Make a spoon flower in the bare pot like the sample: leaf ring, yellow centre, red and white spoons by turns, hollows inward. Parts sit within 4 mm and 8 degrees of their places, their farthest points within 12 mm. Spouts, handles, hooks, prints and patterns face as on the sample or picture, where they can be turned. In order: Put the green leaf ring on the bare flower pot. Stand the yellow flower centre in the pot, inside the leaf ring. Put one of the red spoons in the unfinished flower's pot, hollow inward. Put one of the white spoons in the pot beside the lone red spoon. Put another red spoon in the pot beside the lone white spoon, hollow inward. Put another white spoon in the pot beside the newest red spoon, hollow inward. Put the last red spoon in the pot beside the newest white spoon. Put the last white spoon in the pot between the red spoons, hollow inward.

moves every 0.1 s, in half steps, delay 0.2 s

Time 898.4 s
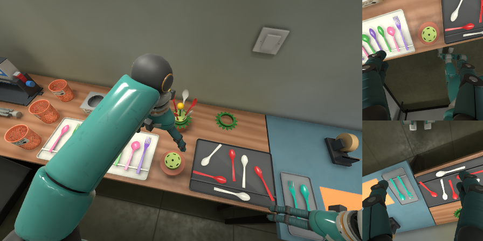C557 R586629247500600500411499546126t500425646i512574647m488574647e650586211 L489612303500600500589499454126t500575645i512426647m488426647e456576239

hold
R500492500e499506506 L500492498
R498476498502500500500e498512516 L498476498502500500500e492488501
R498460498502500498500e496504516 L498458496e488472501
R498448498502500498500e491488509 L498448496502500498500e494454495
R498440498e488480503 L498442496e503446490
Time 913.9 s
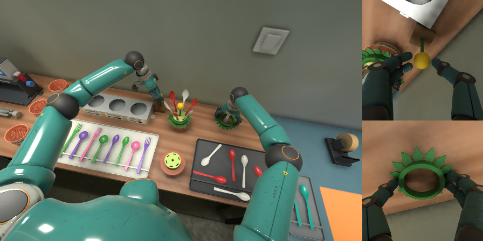C557 R570684369509598515412500548091t500444646i512552647m488552647e578615288 L477662386532594509473500596033t500525646i512474647m488474647e404618330

Rt500504500i500495500m500495500 Lt500499500i500501500m500505500
Rt500499500i500495500m500495500 Lm500505500
Rm500495500 Lt500497499i500503499m500501500
Ri500495500m500495500 Lt500491497i500506498m500503498
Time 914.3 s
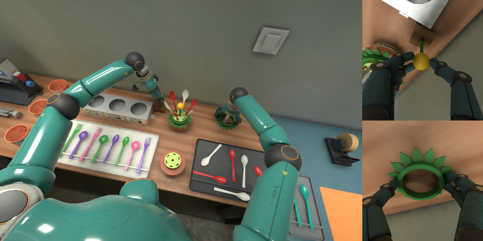C557 R570684369508598515412500548085t500447645i512550646m488547647e578615288 L477662385532594510473500596025t500521646i512477647m488479647e404618330

Ri500495500m500495500 Lt500488496i500507498m500504498
Ri500495500m500499500 Li500507498m500505498
Ri500495500m500501500 Li500508498m500506498
Ri500495500m500501500
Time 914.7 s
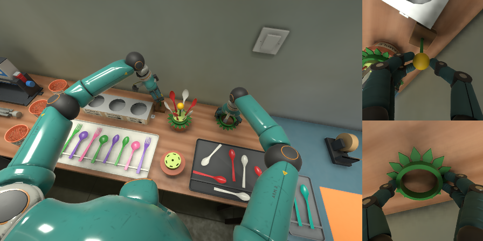C557 R570684369509598515412500548084t500444645i512548646m488543647e578615288 L477662385532594509473500596024t500520646i512478647m488480647e404618330

Ri500495500
Ri500495500
Ri500495500 Li500509498m500507498
Rt500510500i500497500m500497500 Lt500490497
Rt500515500i500494500m500494499
Rt500518500i500491500m500491499 Lt500489496
Ri500489500m500490499 Li500509497
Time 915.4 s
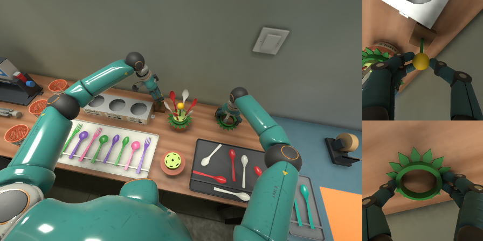C557 R570684369509598515412500548082t500445645i512546646m488543647e578615288 L477662385532594510473500596023t500519646i512478647m488480646e404618330

Rt500515500i500488499
R500500500t500514500 L500498500i500510497
R500490500 L500488500m500508498
R498476500 L500476500t500488496
R498456498500502500500e506470499 L500458500
R495444489500504500500 L500446498
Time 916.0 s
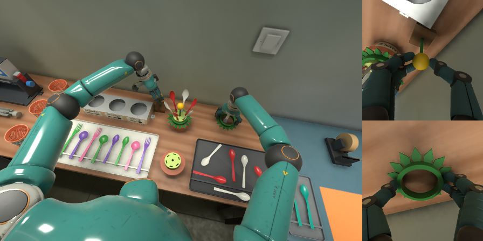C557 R570683369508598515412500548081t500447645i512547646m488543646e578615288 L477661386532594509473500596023t500519646i512478647m488480646e404617330

R483442472500508500500 L499444492500506500500
R466454453498510500500 L495452485500512500500
R454462437498512500500 L494466479500520500500
R447466427500512500500 L491478471500524500500
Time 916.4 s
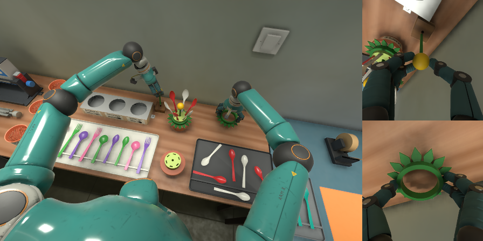C557 R569674367509598515414500550081t500447645i512547646m488543646e582608286 L477652385532594510473499596023t500519646i512478647m488481646e404612331

R445468422500510500500e529472471 L491484467500526500500
R445468422498510502500e522472476 L491484467500528500500
R443470422498512502500e516476481 L491486467500528500500
R441474424498512502500 L491488467498528502500
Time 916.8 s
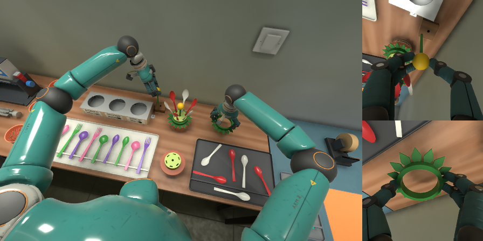C557 R559665353511598515418500557081t500447645i512547646m488543646e589602279 L476645380534594505488499599023t500519646i512478647m488481646e401610330

R438474430498510500500 L495484469500528500500
R434478431498510500500 L499484468500528500500
R428484435498510500500 L503486470500526500500
R425488441500512500500 L509484473500526500500
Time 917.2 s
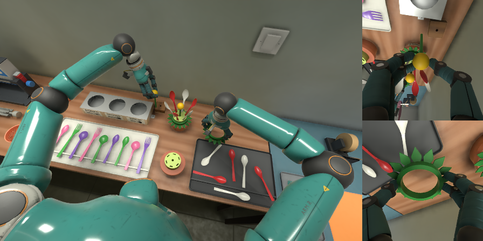C557 R544658335512598514424500565081t500447645i512547646m488543646e591598276 L474641372534594497513499599023t500519646i512478647m488481646e398609330

R421492444500512502500 L515484473498528502500
R419494446498512502500 L519484474498528502500
R419496448498510500500e450490541 L522486476500526500500
R416498450500510500500 L524484478500526500500
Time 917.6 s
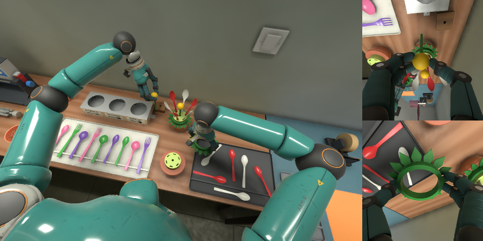C557 R527655322512598513430500571081t500447645i512547646m488543646e586596281 L475638365532594489533500594023t500519646i512478647m488481646e400608330

R418500450500512500500 L524484476500528500500
R424504452498512500500 L526486476500528500500
R439512464498510502500 L526486478500526500500e528482503
R454522473500508502500 L526484478500526500500e524474502
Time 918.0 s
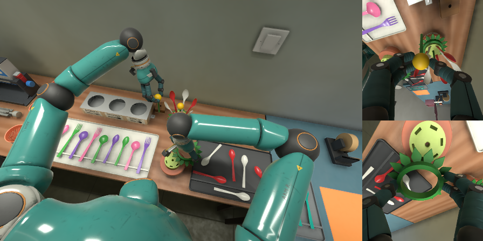C557 R509655310514598512436500577081t500447645i512547646m488543646e574595291 L480634360529594482552500586023t500519646i512478647m488481646e405606331

R473526483500506500500 L522486482502522500500e520478502
R489524493 L515492487500514500500
R496512500 L509494495500508500500
R500504500500500502500
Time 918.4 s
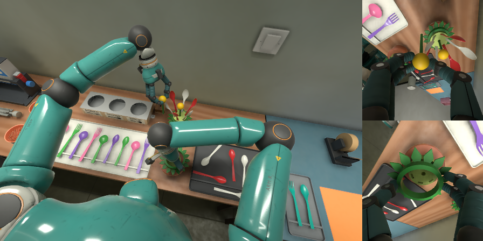C557 R498659304514598510441500581081t500447645i512547646m488543646e564597296 L485631355525594477567500574023t500519646i512478647m488481646e411601332

hold
hold
R496502504
R493506505
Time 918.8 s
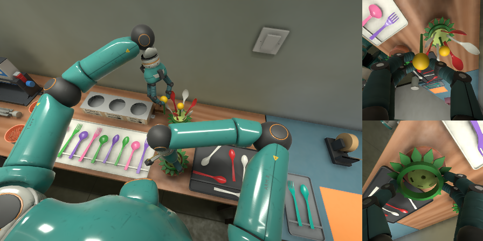C557 R498661304514599510441500581081t500447645i512547646m488543646e564599297 L487630354525594477570500572023t500519646i512478647m488481646e412601332

R495510506 L500500500
R495514506
R498516504
R500518500500500502500
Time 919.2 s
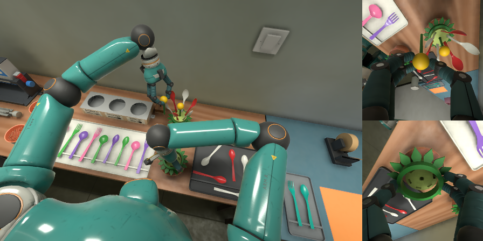C557 R497662305514599510441500581081t500447645i512547646m488543646e563599297 L486631354525594477570500572023t500519646i512478647m488481646e412601332

R500522500
R500524500500498502500
R500522500
R500516500
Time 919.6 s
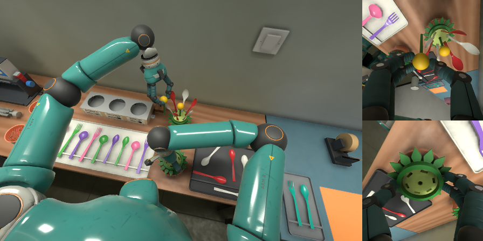C557 R497666305513599510441499581081t500447645i512547646m488543646e563602297 L487630354525594477570500572023t500519646i512478647m488481646e412601332

hold
hold
R500500500
hold
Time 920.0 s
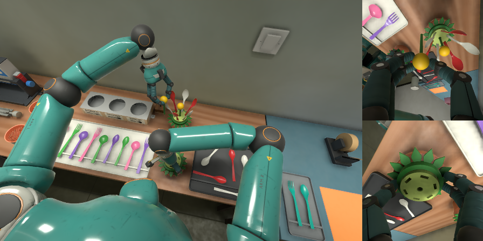C557 R497670305512599510440499580081t500447645i512547646m488543646e563605297 L487631354525594477570500572023t500519646i512478647m488481646e412601332

Rt500511501i500491500m500492500
Rt500504500i500497500m500497500
R500498500t500499500i500501500m500501500
Rt500498500i500502500m500502500
Rt500497500i500504500m500503500
Rt500496500i500505500m500504500
Rt500491500i500511500m500514500
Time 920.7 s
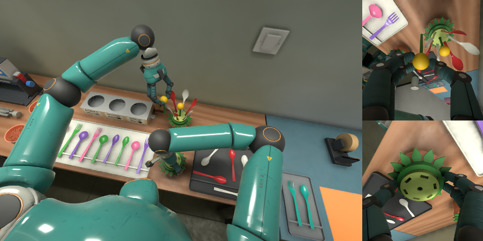C557 R497670305512599510440499580084t500445645i512547646m488545647e563604297 L487631354525594477570500572023t500519646i512478647m488481646e412601332

Rt500495500
Rt500498500
hold
Rt500501500
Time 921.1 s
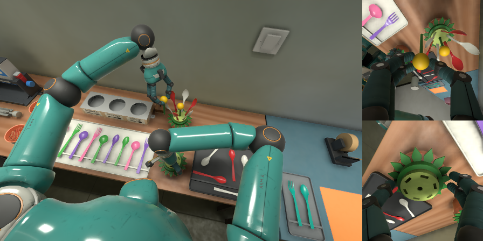C557 R497670305512599510440499580102t500438645i512557647m488557647e563604297 L487631354525594477570500572023t500519646i512478647m488481646e412601332

hold
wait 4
R500482500t500509500i500491500m500492500 L503500490t500481492i500517494m500515494
R502460500t500513500i500488500m500488500 L504500480t500470485i500525490m500523490
R512446497500496500500i500488500m500488500 L507500471t500467482i500528488m500526488
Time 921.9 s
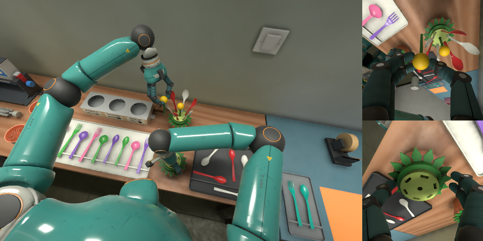C557 R497669305512599510440499580102t500440645i512559647m488559647e563604297 L487631354525594477570500572022t500519646i512478647m488481646e412601332

R529444495500492500500t500507500i500488500m500488500 L510502463
R561468492498484500500t500504500i500488500m500488500 L512502459
R586496488496474502500t500504500i500488500m500488500 L512500457
R596510485496470502500t500506500i500488500m500488500e597498431 L512500459
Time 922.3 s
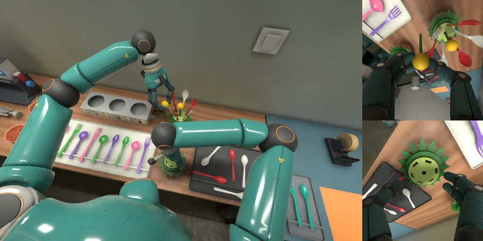C557 R501658305512599511437499577075t500452645i512544647m488545647e567598295 L488631347525594477570499572020t500518645i512479646m488482646e411602332

R600510484496470500500t500508500i500488500m500488500 L512500459
R600510484494470499500t500510500i500488500m500488500 L510502459
R598512485494470501500t500512500i500495500m500495500 L510502459498500500500
R598512485496470502500t500512500i500495500m500495500 L512500459
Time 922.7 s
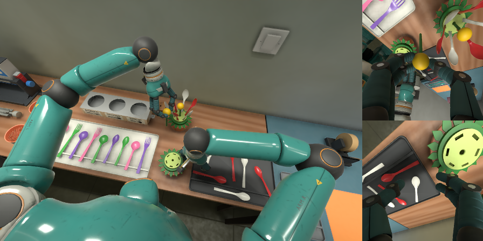C557 R523660301509599510421501561055t500459645i512531647m488531647e587597280 L491631338525594477570499572020t500518645i512479646m488482646e410603332

R598510485496470502500t500512500i500497500m500497500 L512500459
R598510485496468502500t500507498i500492498m500491498 L512502459
R598512485496468502500t500502500i500498500m500498500 L510502459
R598512485496470500500t500506499i500495499m500495499 L510502457
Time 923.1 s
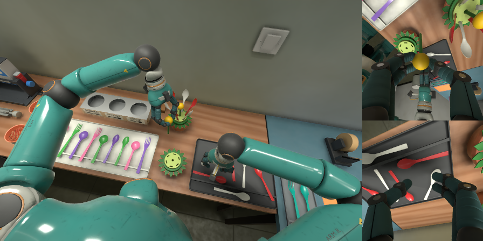C557 R542662298506600508411501545037t500471646i512525647m488525647e603596258 L493631330525594477570500572020t500518645i512479646m488482646e410603332

R598510485496470500500t500515496i500491497m500491497 L512500459
R598510485496468502500t500501500i500499500m500499500 L512500459
R600512488496468502500t500496501i500504501m500504501 L510502459
R600512488496468500500 L510502459
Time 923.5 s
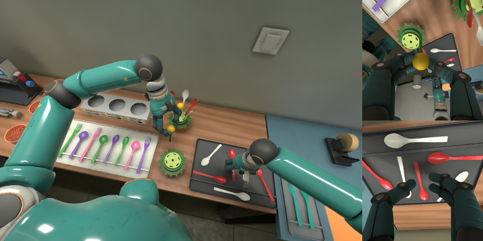C557 R566665294503600505402502520018t500482643i512517645m488517645e610592236 L496631320525594477570499572020t500518645i512479646m488482646e412603332

R598512485496470500500m500505501 L510500461
R588516486496470502500 L510502461
R575524489496470502500 L510506463
R557538491498472500500 L509516471
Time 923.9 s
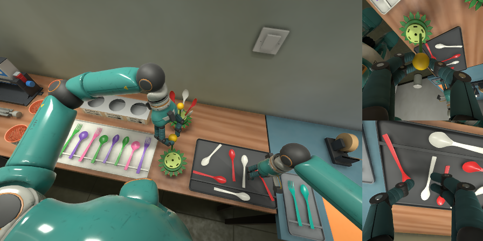C557 R588667290501600502400501497030t500476645i512522646m488522646e610588222 L498631311525594477569499572020t500518645i512479646m488482646e414603332

R537548495498476500500 L506524478
R518546498498486500500 L503526488
R506536501 L500524496
R500520500 L500514498
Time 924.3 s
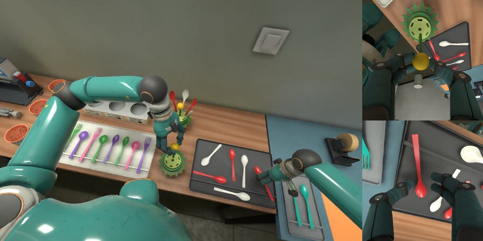C557 R599676288499600500402499478031t500475645i512523646m488523646e610589220 L499635305525594477569500572020t500518645i512479646m488482646e416605332

hold
hold
hold
L498504500500500498500
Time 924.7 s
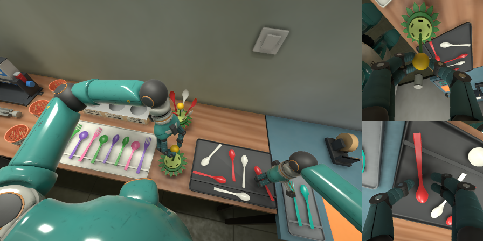C557 R599679288500600500403500477031t500475645i512523646m488523646e611591221 L499638304525594477569499572020t500518645i512479646m488482646e416607332

L494510499500500496500
L490514499503500494500
L490516499505500494500
L494516499502500496500
L498516500500500498500
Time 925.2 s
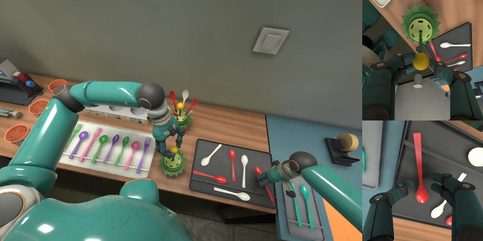C557 R599679288500600500403500477031t500475645i512523646m488523646e611591221 L499639304526594477569498572020t500518645i512479646m488482646e413608332

L500514500
L500510500
hold
hold
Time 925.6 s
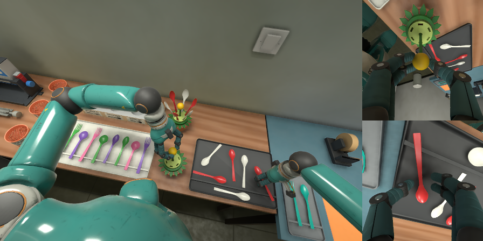C557 R599679288500600500403500477031t500475645i512523646m488523646e611591221 L498643304529593479569495572020t500518645i512479646m488482646e411611332

hold
R502506498t500504500i500496500m500496500 L500504500t500472486i500523491m500521492
R504512498 L500510500t500478490i500519493m500516494
R506516499i500496500m500496500e500500504 L500518500t500482493i500515495m500513496
R506516499t500504500i500496500m500496500e499498506 L500520500t500485494i500513496m500511497
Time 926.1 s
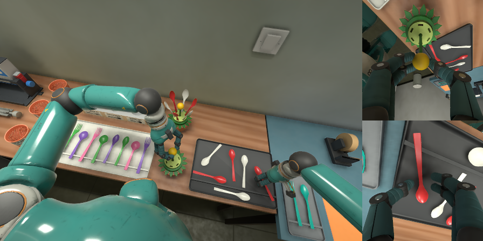C557 R599679288500600500403500477030t500475645i512523646m488523646e611591221 L498643304529593479569495572020t500518645i512479646m488482646e411611331

R502512500t500504500i500496500m500496500 L500518500t500487495i500512496m500509497
R500508500t500504500i500496500m500496500 L500514500t500488496i500511497
Rt500504500i500496500m500496500 Lt500489496i500510497m500508498
Rt500504500i500496500m500496500 Lm500507498
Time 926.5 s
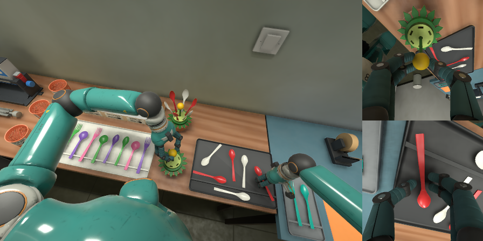C557 R600683288500600500403500478020t500481645i512517646m488518646e611591222 L498648304529593479569495572021t500519646i512479646m488481646e410614331

Rt500504500i500496500m500496500 Lt500489496i500509497m500506498
Rt500504500i500496500m500496500 Lt500490496
Rt500504500i500496500m500495500
Rt500504500i500496500m500495500 Lt500490497i500508498
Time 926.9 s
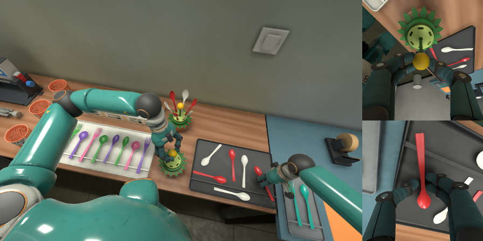C557 R600683288500600500403500478011t500485645i512513646m488513646e611592222 L498648304529593479569495572022t500519646i512479646m488481646e410614331

Rt500504500i500495500m500495500
Rt500501500i500499500m500499500 Lt500490497
Rt500504498i500498499m500498499 Lt500493498i500506499m500504499
Rt500508496i500496497m500495497 Lt500498499i500502499m500501499
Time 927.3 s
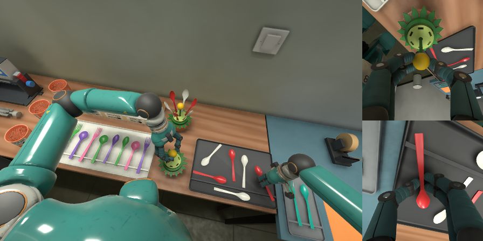C557 R600683288500600500403500478005t500487646i512510647m488510647e611592222 L498648304529593479569495572022t500519646i512479646m488481646e410614331

Rt500509496i500494497m500494497 L500500500t500501500i500499500m500499500
Rm500494497 Lt500502500i500498500m500498500
Rt500508497i500493498m500494498 Lt500503500i500497500m500497500
Lt500504500i500496500m500495500
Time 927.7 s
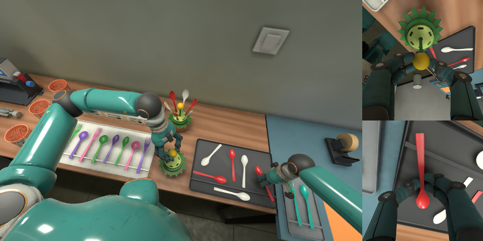C557 R600683288500600500403500477004t500488645i512510646m488509646e611592222 L498648304529593479569495572024t500521646i512478646m488481646e410614331

Lt500513499i500489500m500487500
Lt500511499i500491500m500490500
Li500495500
Lt500502500m500497500
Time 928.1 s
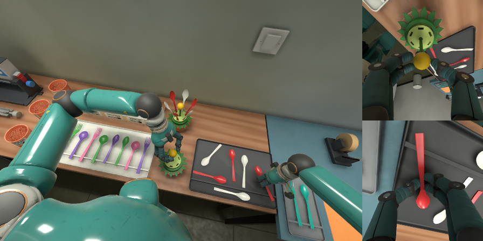C557 R600683288500600500403500478004t500489645i512509647m488509647e611592222 L497648304529593479569495572034t500526646i512473647m488475646e410614331

hold
hold
hold
hold
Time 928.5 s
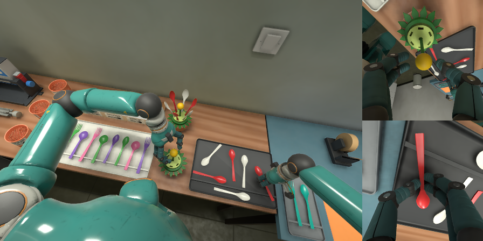C557 R600683288500600500403500478004t500489645i512509647m488509647e611592222 L497648304529593479569495572048t500533645i512468647m488468646e410614331

R500486500500498500500 L494482503t500495500i500505500m500504500
R500468500 L489462509
R496456504506494501500 L493448511502504498500t500495500i500505500
R491454505510490503500 L503446512505508494500t500499500i500501500m500500501
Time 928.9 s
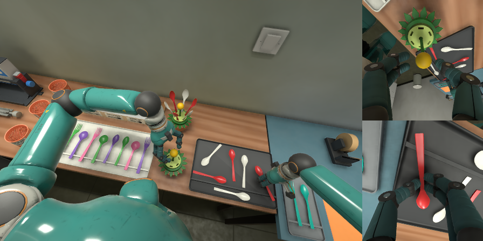C557 R600681288500600500403500477004t500489645i512509647m488509647e611591222 L497646305529593479569495572044t500531646i512470647m488469646e410613331

R485460511512486503500 L519460514511516489500t500496499i500503499m500503500
R481470514514482503500 L533482513516522483500t500499500i500501500
R474474518514482503500 L539494512516526481500t500497500i500502500m500502500
R474474518514484503500 L539494512516526481500t500501500m500501500
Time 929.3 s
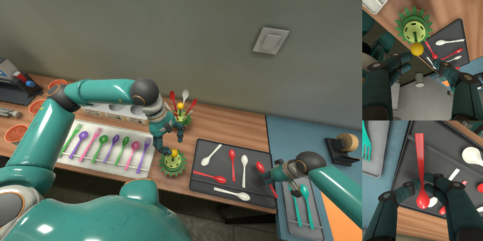C557 R598672290498600507405501468004t500489645i512509647m488509647e609587218 L499636307533593481575486565037t500527645i512473646m488472647e410608331

R476476518514482505500 L539494514518526482500
R476476518516482506500 L539494514518528480500t500501500m500501500
R474476518516482506500 L541494514518528480500
R476478518516482504500 L539494514518526482500i500499500
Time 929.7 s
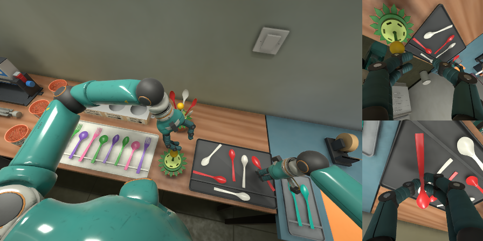C557 R592667294493598517410502456004t500489645i512509647m488509647e609585215 L508635310543589485583468546036t500527645i512474647m488473646e414609332

R476478518516482504500 L539494514518526482500
R476476518514482505500 L541494512516526479500
R476476518514482505500 L541494514516526479500
R476476518516484504500 L539494514518526482500
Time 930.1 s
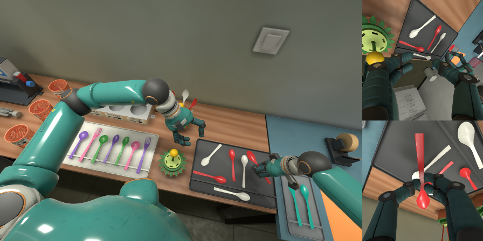C557 R587661298488595527417505444004t500489645i512509647m488509647e608583213 L517633313553584486584451523036t500527645i512474647m488474646e418612331

R474476518516484504500 L539494514518526482500
R474476518514482503500 L539494514518528482500
R476476518514482503500 L539496516518528480500
R476476518516482506500 L539494514518526480500
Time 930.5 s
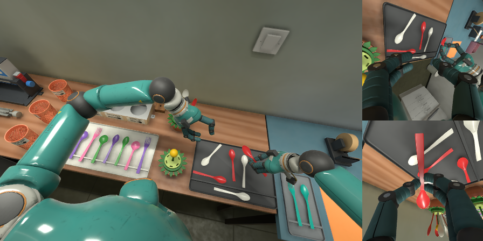C557 R581656302481591536425510435004t500489645i512509647m488509647e608582212 L526632316561577485578438499036t500527645i512474647m488474646e421615331

R476478518516482506500 L539494514516526481500
R478478518516482504500 L541494514516526481500
R476476518514482503500 L541496514518526482500
R476476518514482505500 L539496514518526480500
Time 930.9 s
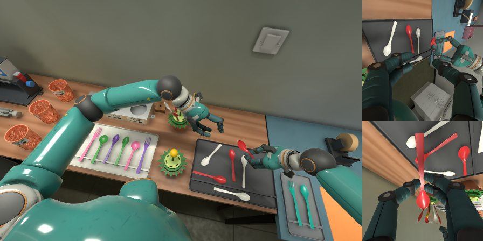C557 R575651306473586543434516426004t500489645i512509647m488509647e607582211 L535631319569570480566429476036t500527645i512474647m488474646e426618330

R476476518516482506500 L539498514518526480500
R476478518516484504500 L539502510518526482500
R481482514512488503500 L532506501513522485500
R487488511508490503500 L522510498509514489500
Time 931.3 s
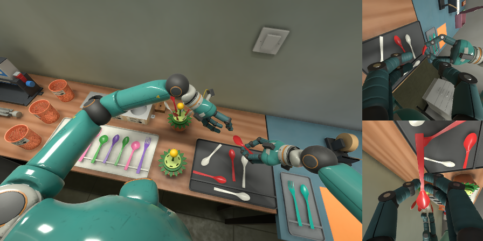C557 R570645311464580548444523420004t500489645i512509647m488509647e608582212 L544630322574562474547425454036t500527645i512474647m488474646e431621329

R493494505 L512508499505508494500
R498498502 L504502498502502498500
hold
hold
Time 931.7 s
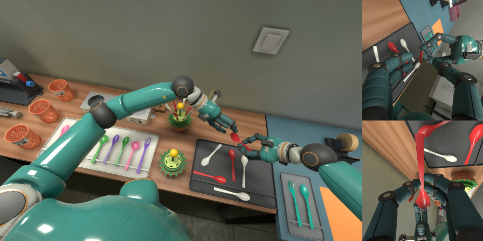C557 R568643313460578549449526418004t500489645i512509647m488509647e608583213 L548631322575559470537425446036t500527645i512474647m488474646e436624327

hold
hold
L502508498t500496500i500505500m500505500
L505516494
L507522491t500496500i500505500
